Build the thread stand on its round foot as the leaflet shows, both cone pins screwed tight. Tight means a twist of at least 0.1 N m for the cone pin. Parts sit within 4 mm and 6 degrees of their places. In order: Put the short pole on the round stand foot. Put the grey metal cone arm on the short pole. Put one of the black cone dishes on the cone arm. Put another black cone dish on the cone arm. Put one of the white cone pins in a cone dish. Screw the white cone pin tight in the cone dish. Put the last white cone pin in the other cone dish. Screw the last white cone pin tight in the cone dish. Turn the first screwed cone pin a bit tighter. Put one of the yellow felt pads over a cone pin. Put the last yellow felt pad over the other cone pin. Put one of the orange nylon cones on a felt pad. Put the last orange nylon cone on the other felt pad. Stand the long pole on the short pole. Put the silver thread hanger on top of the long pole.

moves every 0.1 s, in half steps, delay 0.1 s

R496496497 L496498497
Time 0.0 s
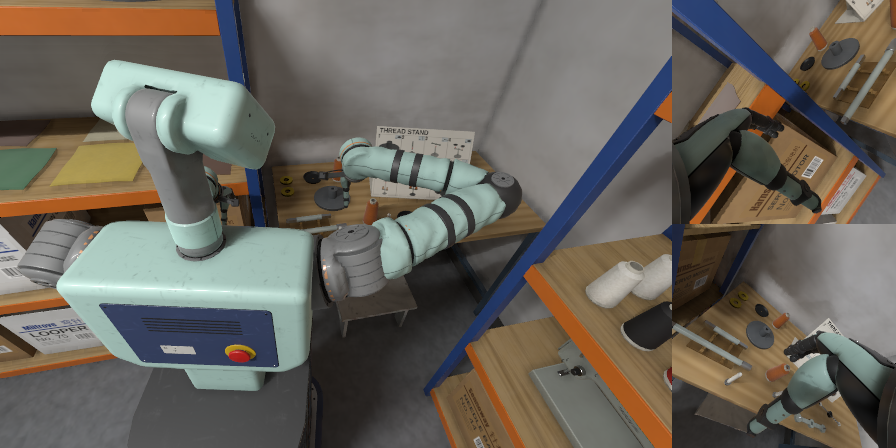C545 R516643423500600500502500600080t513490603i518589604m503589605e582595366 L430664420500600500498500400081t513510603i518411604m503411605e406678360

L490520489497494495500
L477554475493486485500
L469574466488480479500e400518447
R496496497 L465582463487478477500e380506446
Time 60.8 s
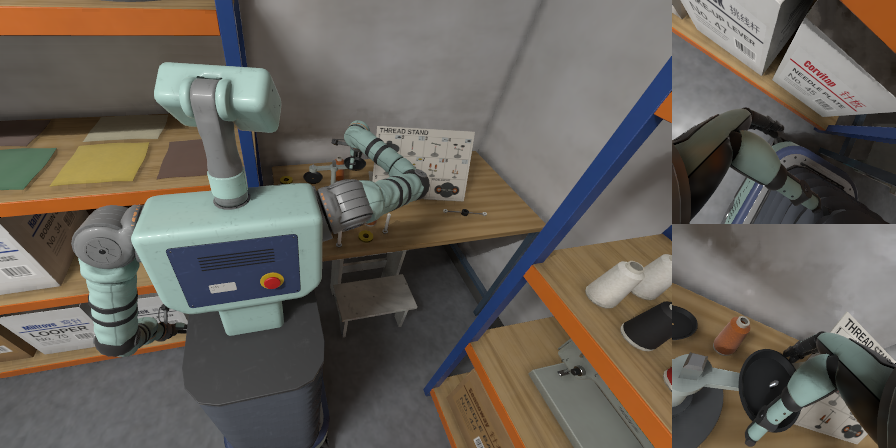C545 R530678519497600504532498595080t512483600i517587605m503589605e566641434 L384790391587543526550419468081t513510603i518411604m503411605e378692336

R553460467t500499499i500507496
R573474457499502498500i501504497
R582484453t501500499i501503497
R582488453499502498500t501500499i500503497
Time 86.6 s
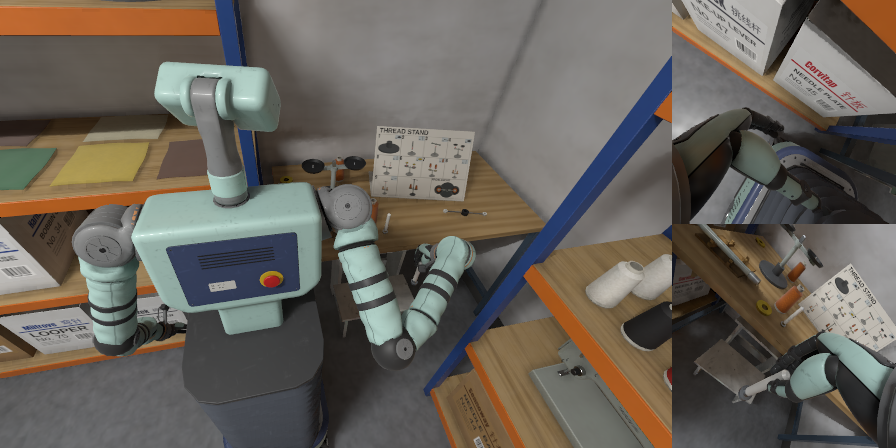C545 R577693399499600499485501599006t513530605i520549606m506550605e539661319 L383790392586543525550419469081t513510603i518411604m503411605e378692336

hold
Rt500506498
hold
hold
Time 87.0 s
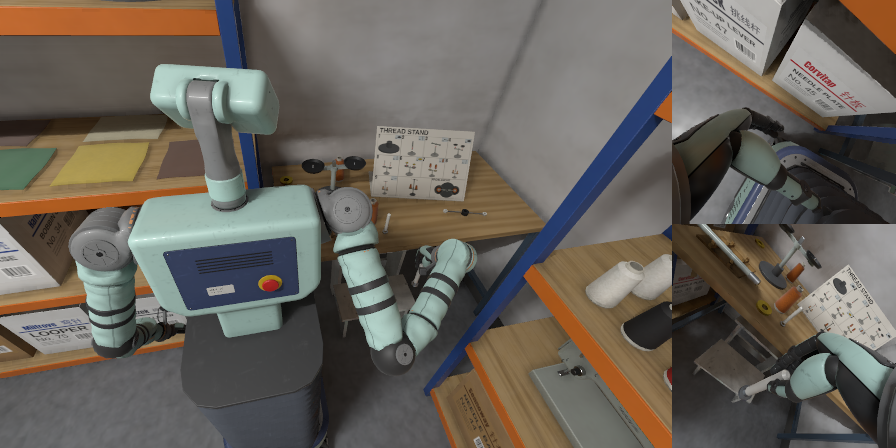C545 R577692397500600500485500599006t513530605i520549606m506550605e539661319 L383790391587543526550419468081t513510603i518411604m503411605e378692336

hold
hold
R485484534500492500500
R469472572500484500500
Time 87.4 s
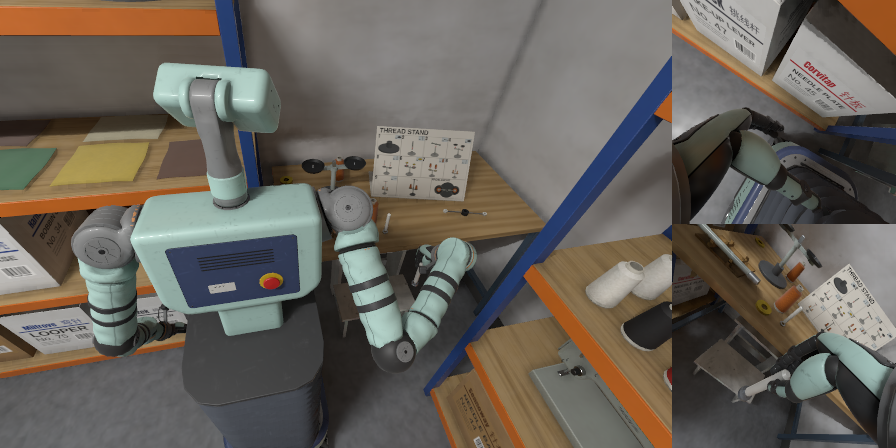C545 R577693397500600500485500599006t513531605i520549606m506550605e539661319 L383790392587543526550419468081t513510603i518411604m503411605e378692337

R465468587500482500500e571500544
R464466589500482500500e574502556
R463466592500480500500e580498567
R462464593502480499500e581492579
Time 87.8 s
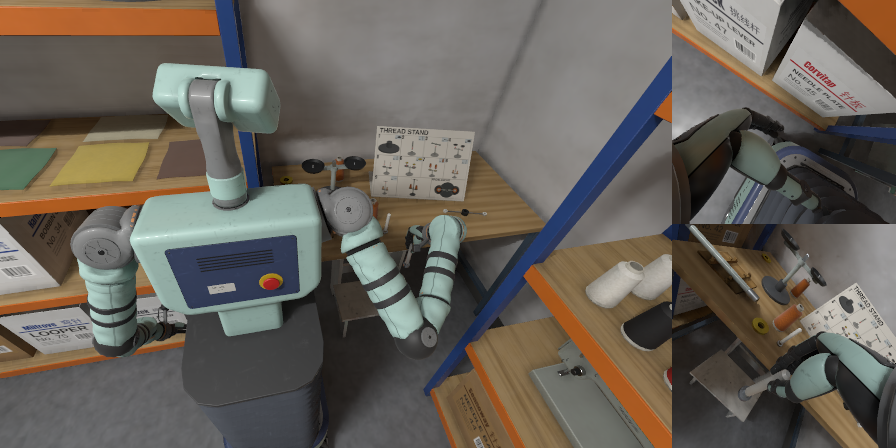C545 R570687415500600499472501596006t513531605i520549606m506550605e555661328 L383790392587543526550419468081t513510603i518411604m503411605e378692336

R460462594503480501500e576488588
R460462594501478502500e572486597
R462464593500478500500e562482606
R461464596502480499500
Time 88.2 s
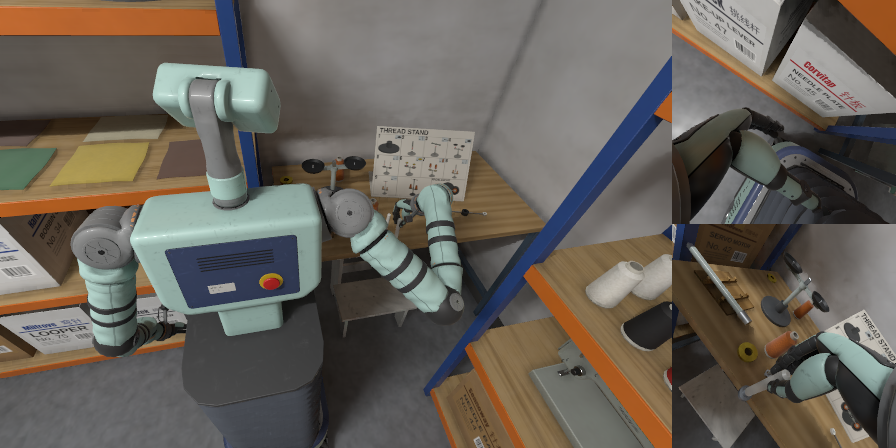C545 R562679435500600499457501590006t513531605i520549606m506550605e573658348 L383790392587543525550419468081t513510603i518411604m503411605e378692336

R461462596503480501500
R460462594503480501500
R460462594503480501500e522472613
R460462594503480501500e509474615
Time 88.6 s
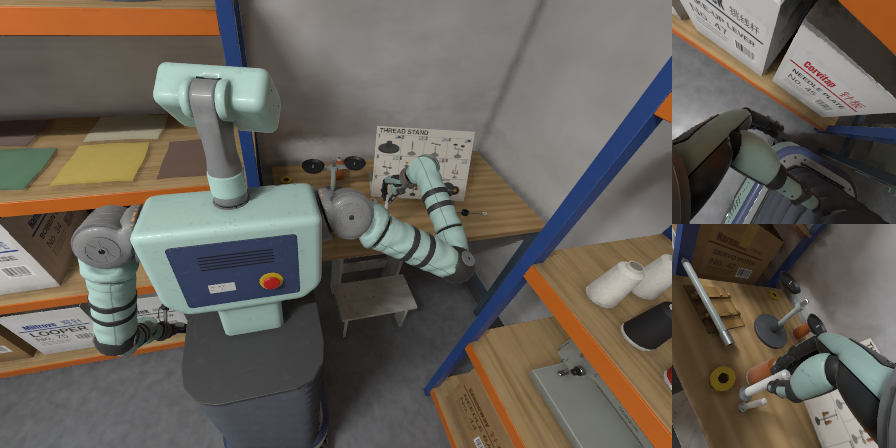C545 R554672456500600499443501582006t513531605i520549606m506550605e583651372 L383790392587543525550419468081t513510603i518411604m503411605e378692337

R462462593503480501500
R462462593503480501500
R460462594503480501500
R460462594503480501500e471474608
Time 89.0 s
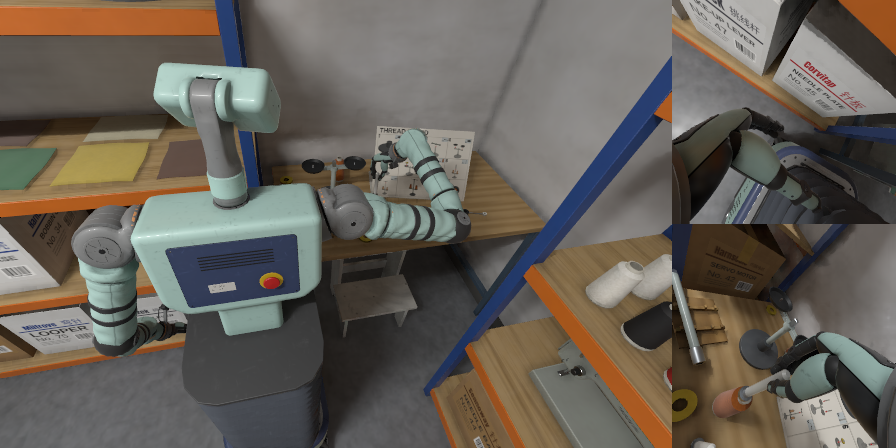C545 R546664477500600499431501573006t513531605i520549606m506550605e585642397 L383790392587543525550419468081t513510603i518411604m503411605e378692336

R461462591503480501500e458486608
R460462594503478501500e446490607
R460462594504478500500e436488605
R458464590504480500500e427488600
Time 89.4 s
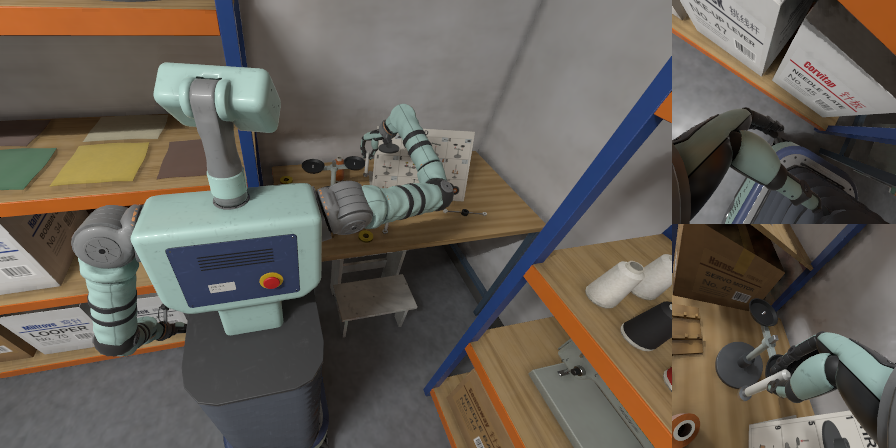C545 R538657498500600498421501561006t513531605i520549606m506550605e576637422 L383790392587543525550419468081t513510603i518411604m503411605e378692336

R464472579503484501500
R470484563502486499500
R477504537
R489520514
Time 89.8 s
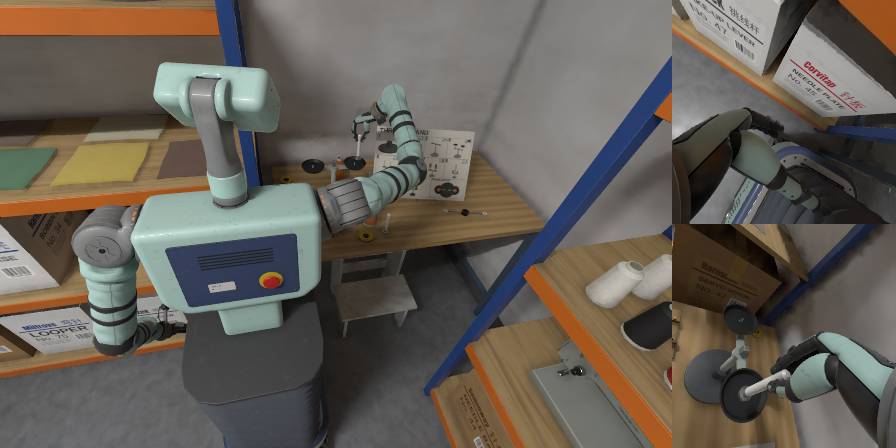C545 R531652516500600498413501550006t513531605i520549606m506550605e561633441 L383790392587543525550419468081t513510603i518411604m503411605e378692336

R496518502
hold
hold
hold
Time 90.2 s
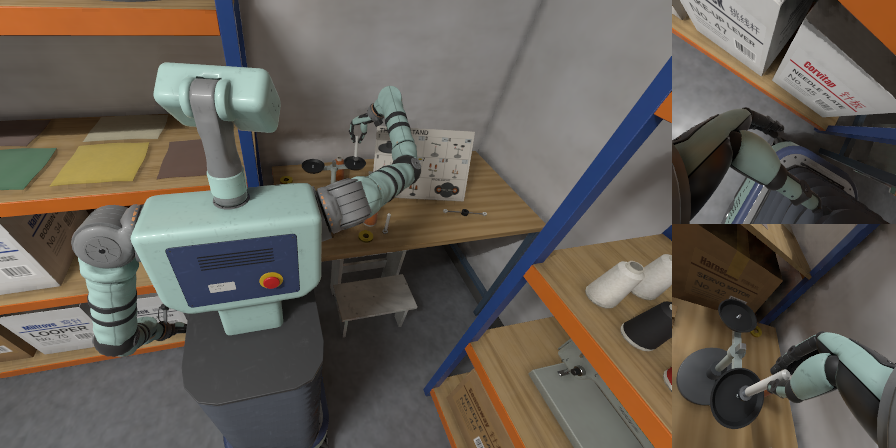C545 R530655518500600499413501549006t513531605i520549606m506550605e559635442 L383790392587543525550419468081t513510603i518411604m503411605e378692336

hold
hold
R499494494
hold
hold
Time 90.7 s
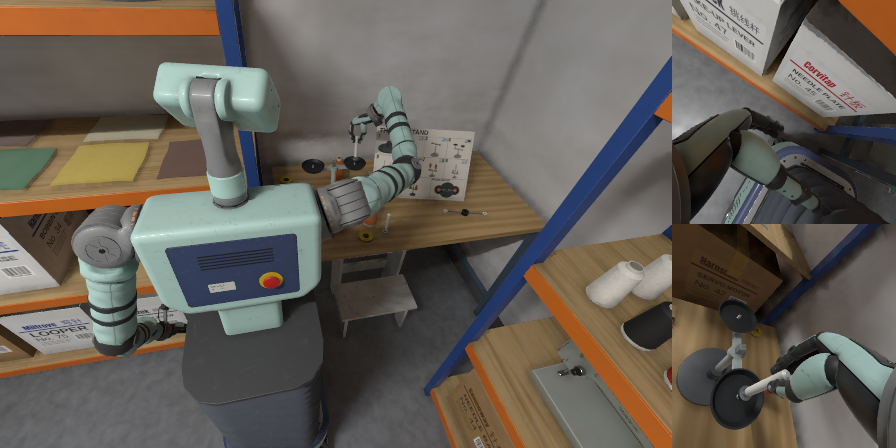C545 R529655518501600500413501549006t513531605i520549606m506550605e560635442 L383790392587543525550419468081t513510603i518411604m503411605e378692336

hold
R500506500503500505500
R503512501506500508500
R504512500
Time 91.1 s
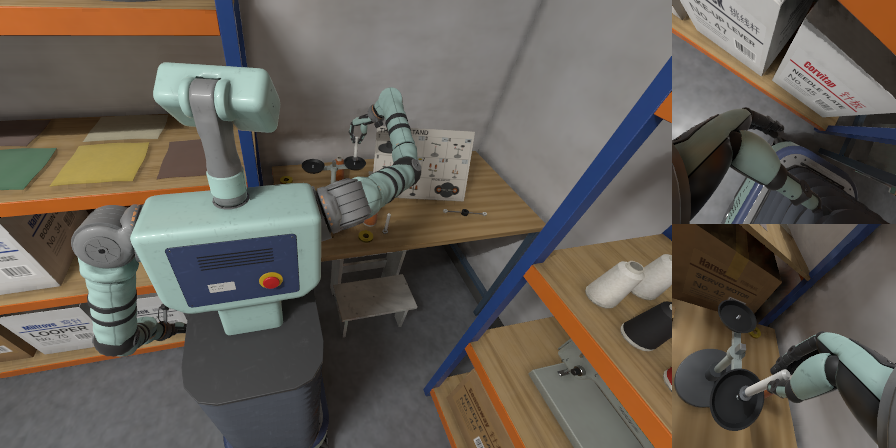C545 R530656518498600501413498549006t513531605i520549606m506550605e560636441 L383790392587543525550419468081t513510603i518411604m503411605e378692336

R501508497501500502500
R499504498
R499504498
R498508496
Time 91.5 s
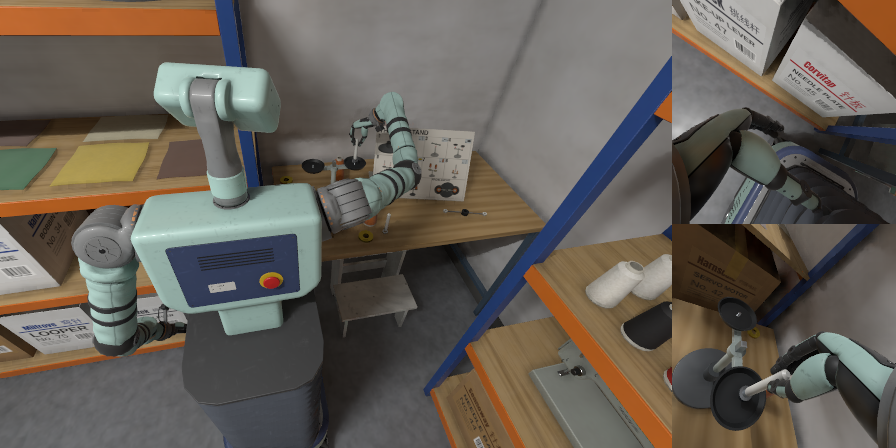C545 R530659519496600502413496549006t513531605i520549606m506550605e560638440 L383790392587543525550419468081t513510603i518411604m503411605e378692336

R500510496i499496498
R500504496502502499500
hold
hold
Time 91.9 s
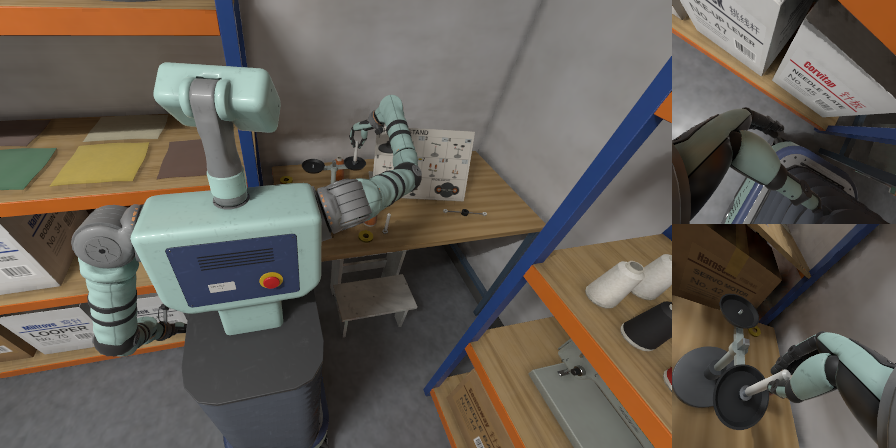C545 R530661518497600503413496550006t513531605i520549605m506550605e561639440 L383790392587543525550419468081t513510603i518411604m503411605e378692336

R498498496
hold
hold
hold
Re485520505
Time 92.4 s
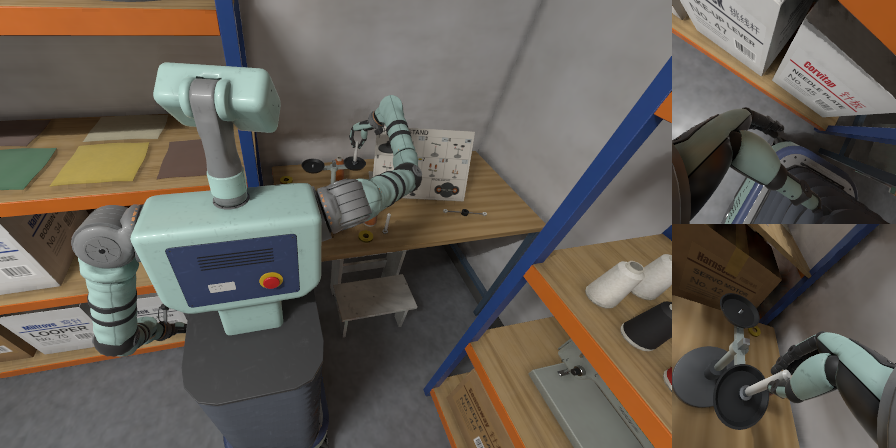C545 R530661518497600503413496550006t513530605i520549605m506550605e561640439 L383790392587543525550419468081t513510603i518411604m503411605e378692336

Re469538510
R499496498e461540511
R499496498500500500500e456536514
Re454532515
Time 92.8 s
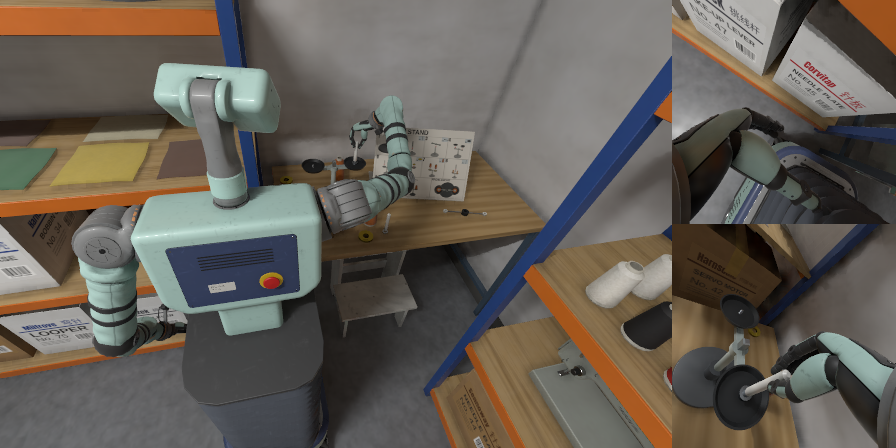C545 R530661518496600503413495550006t513531605i520549605m506550605e555646441 L383790392587543525550419468081t513510603i518411604m503411605e378692336

R498498496t501506498m499497498
hold
hold
hold
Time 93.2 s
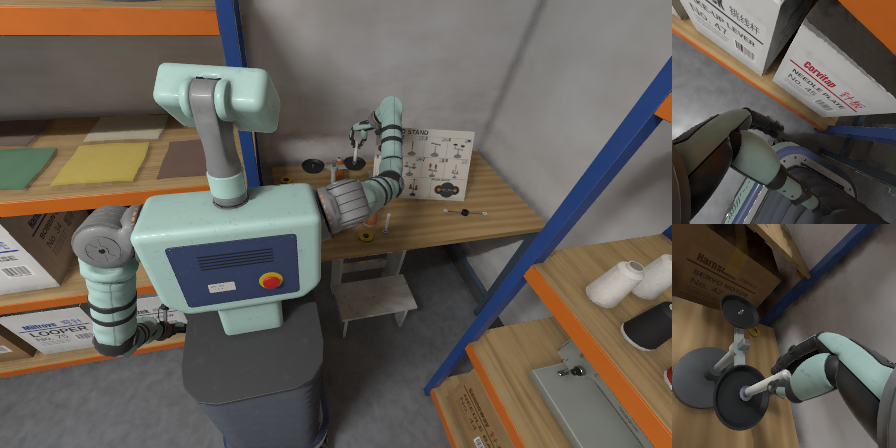C545 R530661518496600503413495550006t513531605i520549605m505550605e550650443 L383790392587543525550419468081t513510603i518411604m503411605e378692336

hold
R497496499498500496500t501508498i499496499m500497499
R496496500495508494500t502511497i499494499m500495499e490496507
R497498499496544495500i499494498m500495498
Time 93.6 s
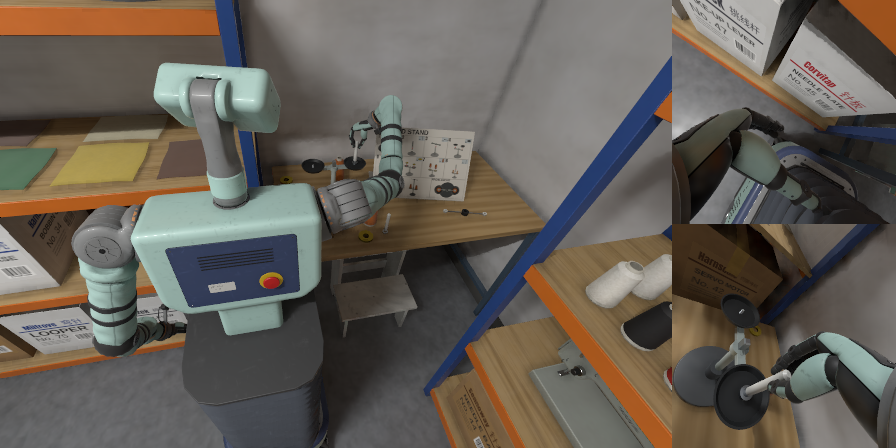C545 R530661518498600502414498551006t513531605i520549605m505549605e550649443 L383790392587543525550419468081t513510603i518411604m503411605e378692336

R499498498498580496500t502511496
R499496498500596500500e514538469
R498496496501600502500
R498498496501600502500e498520490
